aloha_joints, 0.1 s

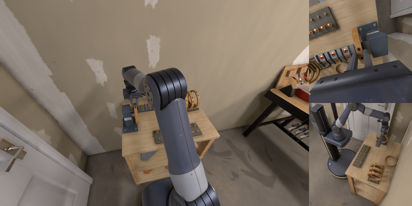R joints -19 41 62 0 76 16, 573 173 196, 1 0 -100, -4 100 0, 19. Torso joints 539. Base. Head -10 43. Camera 23 140 711, 72 -12 -68, -17 -99 0
[-0.325, 0.723, 1.083, -0.001, 1.328, 0.288, 0.18, 0.539, 0.000, 0.000, 0.000, -0.169, 0.749]

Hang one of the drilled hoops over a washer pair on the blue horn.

[-0.322, 0.732, 1.093, -0.001, 1.309, 0.285, 0.00, 0.539, 0.000, 0.000, -0.001, -0.170, 0.749]
